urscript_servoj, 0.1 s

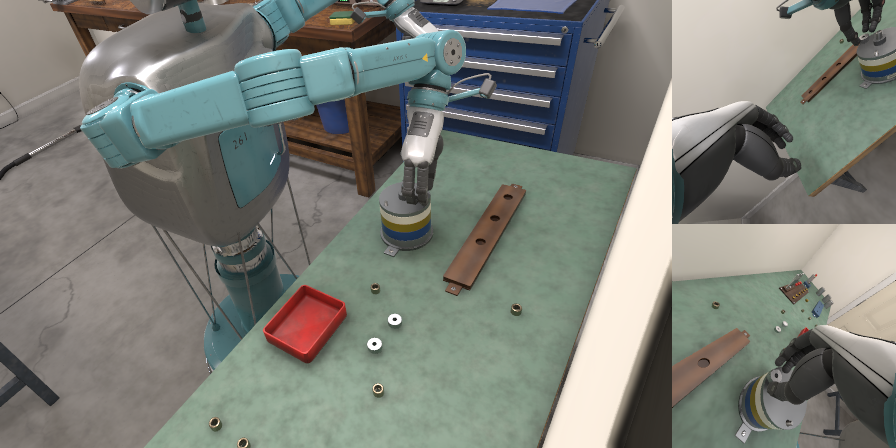R joints 117 -2 -111 61 98 -113 152, 551 -86 113, 0 0 -100, -10 -99 0, 26, tips 15 27 124, 23 67 125, 6 67 125. L joints 121 66 -93 130 77 -73 53, 468 226 169, 0 0 -100, -97 25 0, 27, tips 15 -26 125, 23 -68 126, 6 -68 126. Torso joints 235. Base. Camera 722 -700 606, -38 66 -65, 91 39 -14
servoj([2.0405, -0.0374, -1.9370, 1.0699, 1.7162, -1.9693, 2.6576]) # right
rq_move(187) # right
set_thumb([0.015, 0.027, 0.124]) # right
set_index([0.023, 0.067, 0.125]) # right
set_middle([0.006, 0.067, 0.125]) # right
servoj([2.1107, 1.1497, -1.6147, 2.2719, 1.3476, -1.2804, 0.9301]) # left
rq_move(183) # left
set_thumb([0.015, -0.026, 0.125]) # left
set_index([0.023, -0.068, 0.126]) # left
set_middle([0.006, -0.068, 0.126]) # left
set_torso([0.235])
set_base([0.000, 0.000, 0.0000])

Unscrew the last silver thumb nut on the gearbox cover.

servoj([2.0031, -0.0673, -1.9331, 0.9740, 1.7454, -2.0046, 2.7386]) # right
rq_move(211) # right
set_thumb([0.015, 0.031, 0.124]) # right
set_index([0.023, 0.064, 0.125]) # right
set_middle([0.006, 0.062, 0.125]) # right
servoj([2.1110, 1.1508, -1.6142, 2.2731, 1.3485, -1.2803, 0.9304]) # left
set_thumb([0.015, -0.025, 0.125]) # left
set_middle([0.006, -0.067, 0.126]) # left
set_base([0.000, 0.000, -0.0001])
